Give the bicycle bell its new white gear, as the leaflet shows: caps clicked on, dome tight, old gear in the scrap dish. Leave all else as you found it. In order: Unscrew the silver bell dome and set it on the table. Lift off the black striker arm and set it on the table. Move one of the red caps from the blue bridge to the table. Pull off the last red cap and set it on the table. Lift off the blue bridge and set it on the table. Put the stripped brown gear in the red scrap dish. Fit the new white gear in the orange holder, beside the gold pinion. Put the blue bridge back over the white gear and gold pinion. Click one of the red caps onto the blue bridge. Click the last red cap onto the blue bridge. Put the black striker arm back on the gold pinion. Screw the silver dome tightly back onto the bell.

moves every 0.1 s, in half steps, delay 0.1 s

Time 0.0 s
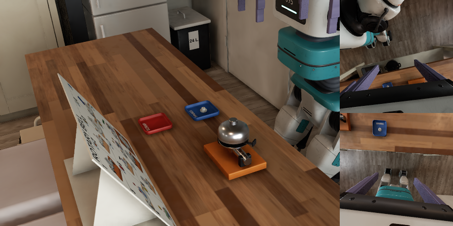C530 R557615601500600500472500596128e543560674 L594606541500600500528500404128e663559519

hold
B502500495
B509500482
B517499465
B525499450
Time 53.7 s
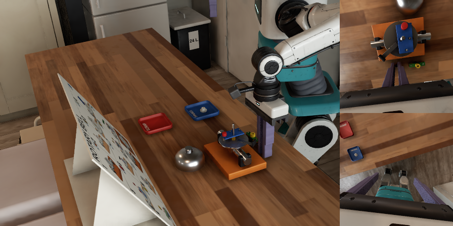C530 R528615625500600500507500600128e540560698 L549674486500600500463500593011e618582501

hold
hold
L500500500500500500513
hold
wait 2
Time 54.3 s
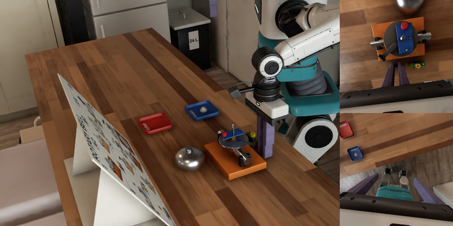C530 R528615625500600500507500600128e540560698 L549674486500600500463500593024e618582501

hold
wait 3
L500492500
L500478500
L497446500
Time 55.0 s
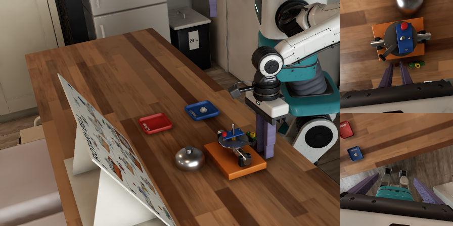C530 R528615625500600500507500600128e540560698 L549672486500600500463500593024e619581502

L492414499
L483398498
L470398497
L449410496
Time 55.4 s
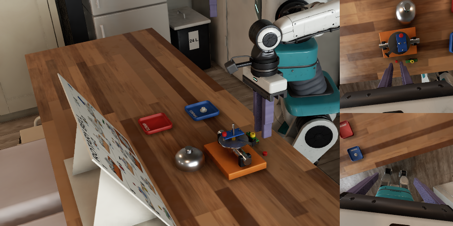C530 R528615625500600500507500600128e540560698 L545651486500600500463500593024e618578503

L429426496
L415456494
L411486492e415520467
L430522493
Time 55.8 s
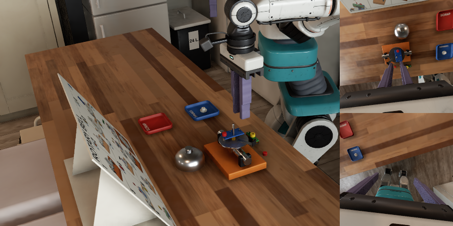C530 R528615625500600500507500600128e540560698 L528640484501600500463500593024e602579497

L455546497
L479544499
L492532499
L498516501
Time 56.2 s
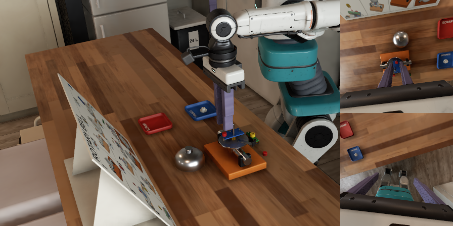C530 R528615625500600500507500600128e540560698 L522649484501600500463500593024e596583494

hold
L500500500
hold
hold
L500514500
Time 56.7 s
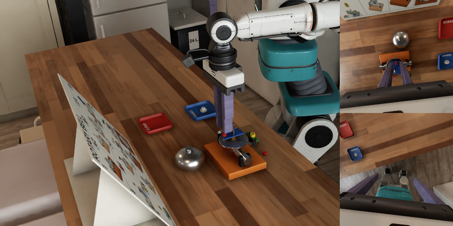C530 R528615625500600500507500600128e540560698 L522649484500600500463500593024e596583494

L500524500
L499524498
L500516500
hold
